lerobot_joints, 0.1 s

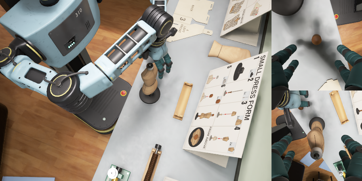R joints 104 2 -85 79 -76 99 -86, 424 68 283, -1 -2 -100, 96 -27 -1, 98, tips 19 -57 131, 19 57 131, -19 58 131, -19 -57 131. L joints 34 52 -47 128 -118 104 -131, 363 197 77, -1 0 -100, -98 18 1, 80, tips 19 48 131, 19 -48 131, -19 -48 131, -19 48 131. Torso joints 655. Base. Camera 625 -276 961, -26 29 -92, 82 57 -6
{"right_j1.pos": 104.5, "right_j2.pos": 2.0, "right_j3.pos": -84.8, "right_j4.pos": 78.6, "right_j5.pos": -76.5, "right_j6.pos": 99.2, "right_j7.pos": -86.3, "right_grip.pos": 88, "right_thumb_x.pos": 18.6, "right_thumb_y.pos": -57.0, "right_thumb_z.pos": 131.4, "right_index_x.pos": 18.6, "right_index_y.pos": 57.0, "right_index_z.pos": 131.3, "right_middle_x.pos": -18.6, "right_middle_y.pos": 57.5, "right_middle_z.pos": 131.2, "right_ring_x.pos": -18.6, "right_ring_y.pos": -57.2, "right_ring_z.pos": 131.5, "left_j1.pos": 33.7, "left_j2.pos": 52.2, "left_j3.pos": -46.8, "left_j4.pos": 127.9, "left_j5.pos": -118.4, "left_j6.pos": 103.8, "left_j7.pos": -131.0, "left_grip.pos": 71, "left_thumb_x.pos": 19.0, "left_thumb_y.pos": 47.9, "left_thumb_z.pos": 130.5, "left_index_x.pos": 18.6, "left_index_y.pos": -47.9, "left_index_z.pos": 131.3, "left_middle_x.pos": -18.6, "left_middle_y.pos": -48.0, "left_middle_z.pos": 131.3, "left_ring_x.pos": -18.6, "left_ring_y.pos": 48.0, "left_ring_z.pos": 131.3, "t1.pos": 655.0, "forward.pos": 0.0, "left.pos": 0.0, "turn_left.pos": 0.0}

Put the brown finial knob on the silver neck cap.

{"right_j1.pos": 105.4, "right_j2.pos": 1.6, "right_j3.pos": -84.1, "right_j4.pos": 77.6, "right_j5.pos": -75.8, "right_j6.pos": 100.2, "right_j7.pos": -86.6, "right_grip.pos": 88, "right_thumb_x.pos": 18.6, "right_thumb_y.pos": -57.3, "right_thumb_z.pos": 131.3, "right_index_x.pos": 18.6, "right_index_y.pos": 57.4, "right_index_z.pos": 131.2, "right_middle_x.pos": -18.6, "right_middle_y.pos": 57.4, "right_middle_z.pos": 131.5, "right_ring_x.pos": -18.6, "right_ring_y.pos": -57.6, "right_ring_z.pos": 131.4, "left_j1.pos": 33.7, "left_j2.pos": 52.2, "left_j3.pos": -46.8, "left_j4.pos": 127.9, "left_j5.pos": -118.4, "left_j6.pos": 103.8, "left_j7.pos": -131.0, "left_grip.pos": 72, "left_thumb_x.pos": 19.0, "left_thumb_y.pos": 47.9, "left_thumb_z.pos": 130.5, "left_index_x.pos": 18.6, "left_index_y.pos": -48.6, "left_index_z.pos": 131.1, "left_middle_x.pos": -18.6, "left_middle_y.pos": -48.3, "left_middle_z.pos": 130.9, "left_ring_x.pos": -18.6, "left_ring_y.pos": 48.4, "left_ring_z.pos": 131.0, "t1.pos": 655.0, "forward.pos": -0.1, "left.pos": 0.0, "turn_left.pos": 0.0}
